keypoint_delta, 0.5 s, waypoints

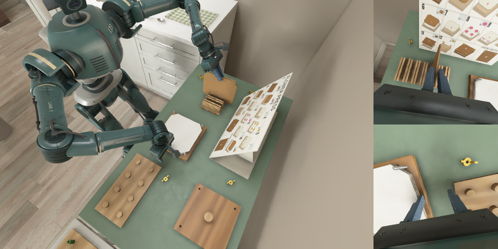R -107 799 335, 0 100 0, -50 0 -87, 58. L 155 659 667, 50 82 -27, -51 3 -86, 10. Base. Camera 1680, -1 85 52, 100 1 0

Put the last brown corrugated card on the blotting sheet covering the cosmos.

L500492500505499508495499490 B500500500
